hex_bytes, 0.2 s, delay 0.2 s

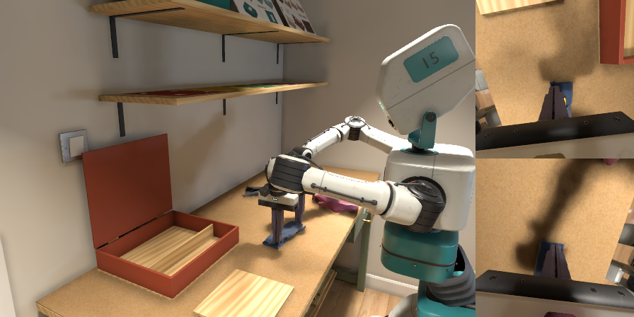R 236 564 1238, 0 100 -1, 87 0 -50, 2. L 134 563 1086, 0 100 0, -87 0 50, 2. Base. Camera 596, 0 25 97, 100 1 0

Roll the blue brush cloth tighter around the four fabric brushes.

8027B77B3800800800FA68078417A5800800800FA5800800800
